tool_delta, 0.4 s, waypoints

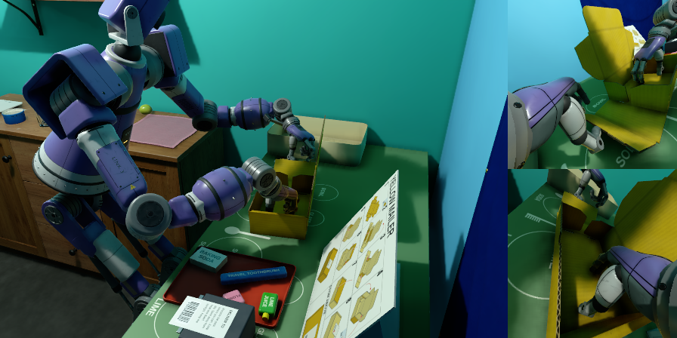R 66 684 984, 1 100 0, 69 -1 72, 70, tips 15 3 124, 23 87 125, 6 90 125, -10 41 65. L 152 644 1257, -1 88 -47, -65 35 68, 34, tips 16 -13 109, 15 -80 111, 6 -43 74, -10 -40 66. Base. Camera 1461, -1 47 88, 100 2 0

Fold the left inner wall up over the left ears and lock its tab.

R500497509502501500498t500502500i500502500m500499501r500500500 L524487496506499531499t504500500i500500499m499500500r500500499
